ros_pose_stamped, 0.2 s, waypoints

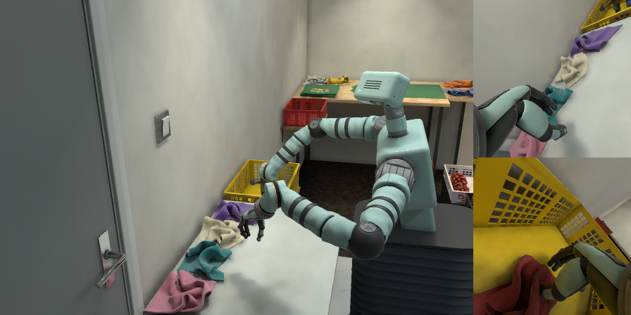R 637 -353 34, 2 -3 -100, 34 -94 4, 37, tips 13 14 104, 18 64 105, 4 64 105. L 494 356 251, 0 -1 -100, -94 34 0, 29, tips 13 -18 104, 18 -60 105, 3 -60 105. Base. Camera 153 1553 997, 29 -89 -36, -96 -29 -3
right_pose: {position: {x: 0.6373, y: -0.3533, z: 0.0339}, orientation: {x: 0.985, y: 0.174, z: 0.005, w: 0.018}}
right_gripper: {position: 0.0374}
right_thumb: {thumb_x: 0.0129, thumb_y: 0.0143, thumb_z: 0.1042}
right_index: {index_x: 0.0178, index_y: 0.0643, index_z: 0.1050}
right_middle: {middle_x: 0.0036, middle_y: 0.0643, middle_z: 0.1053}
left_pose: {position: {x: 0.4945, y: 0.3562, z: 0.2505}, orientation: {x: 0.574, y: -0.819, z: 0.005, w: 0.004}}
left_gripper: {position: 0.0293}
left_thumb: {thumb_x: 0.0125, thumb_y: -0.0184, thumb_z: 0.1044}
left_index: {index_x: 0.0179, index_y: -0.0604, index_z: 0.1053}
left_middle: {middle_x: 0.0031, middle_y: -0.0604, middle_z: 0.1054}
base: {forward: 0.0000, left: 0.0000, turn_left: 0.000}

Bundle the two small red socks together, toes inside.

right_pose: {position: {x: 0.6375, y: -0.3531, z: 0.0361}, orientation: {x: 0.985, y: 0.174, z: 0.005, w: 0.018}}
right_gripper: {position: 0.0375}
right_thumb: {thumb_x: 0.0131, thumb_y: 0.0140, thumb_z: 0.1048}
right_index: {index_x: 0.0177, index_y: 0.0643, index_z: 0.1050}
right_middle: {middle_x: 0.0037, middle_y: 0.0647, middle_z: 0.1052}
left_gripper: {position: 0.0295}
left_thumb: {thumb_x: 0.0126, thumb_y: -0.0177, thumb_z: 0.1041}
left_index: {index_x: 0.0177, index_y: -0.0605, index_z: 0.1055}
left_middle: {middle_x: 0.0031, middle_y: -0.0607, middle_z: 0.1053}
